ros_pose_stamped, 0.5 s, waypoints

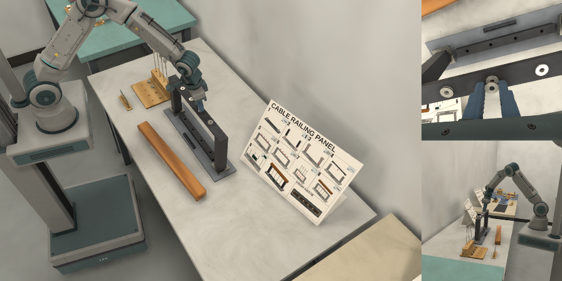R 608 -140 248, 18 1 -98, -6 100 0, 20. Base. Camera 350 -1079 1220, 19 60 -77, 95 -31 0
pose: {position: {x: 0.6076, y: -0.1400, z: 0.2484}, orientation: {x: -0.030, y: 0.996, z: 0.002, w: 0.089}}
gripper: {position: 0.0196}
base: {forward: 0.0000, left: 0.0000, turn_left: 0.000}

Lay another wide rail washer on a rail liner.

pose: {position: {x: 0.6082, y: -0.1389, z: 0.2426}, orientation: {x: -0.030, y: 0.996, z: 0.002, w: 0.088}}
gripper: {position: 0.0141}
base: {forward: 0.0001, left: 0.0000, turn_left: 0.000}
